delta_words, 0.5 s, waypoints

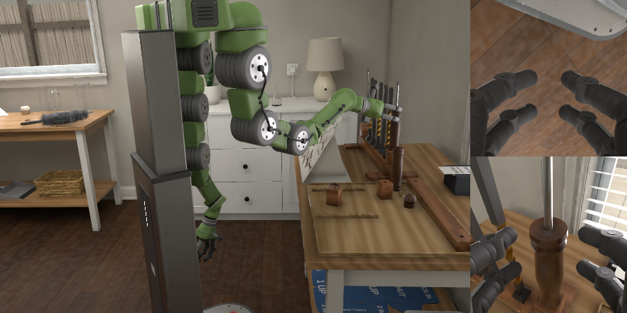R 571 374 1559, 84 32 44, 47 0 -88, 54, tips 19 -35 147, 18 35 146, -18 35 147, -18 -35 147. L -199 943 1535, -32 93 -17, -66 -34 -67, 20, tips 18 18 146, 18 -18 146, -18 -18 146, -18 18 146. Base. Camera 1402, -2 31 95, 100 5 0

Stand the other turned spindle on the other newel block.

R left 52 down 17 near 65 tipaway 1 cw 7 tipright 2 open 1i500500500m500500500r500500500 L right 0 tipaway 0t500500500i500500500m500500500r500500500 B500500500
